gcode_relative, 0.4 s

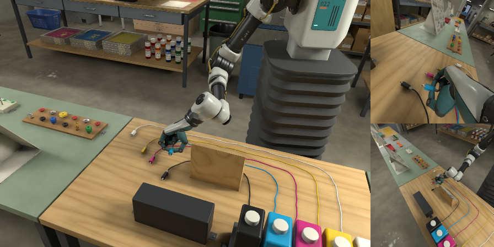R 336 -504 47, 32 -5 -95, -20 -98 -1, 2, tips 17 34 106, 19 58 107, 6 45 63, -10 42 56, -22 41 51. Base. Camera 1098 -396 703, -82 -7 -56, -10 99 3

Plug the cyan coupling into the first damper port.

G91 G1 X23.6 Y23.4 Z89.6 A1.8 B-7.0 C-1.8 S0.0
M100 (thumb) 1.7 8.9 -6.4
M100 (index) 1.9 -8.0 -6.4
